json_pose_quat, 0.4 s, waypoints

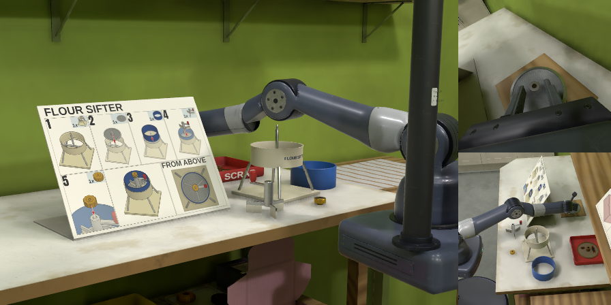R 713 474 38, 17 78 -61, 98 -21 1, 40. Base. Camera -968 1071 408, 86 -48 -16, -49 -87 1
{"arm": {"position": [0.713, 0.474, 0.038], "rotation": [0.276, -0.697, -0.563, -0.347], "gripper": 0.040}, "base": [0.000, 0.000, 0.000]}

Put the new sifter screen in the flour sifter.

{"arm": {"position": [0.715, 0.480, 0.030], "rotation": [0.276, -0.697, -0.563, -0.348]}}
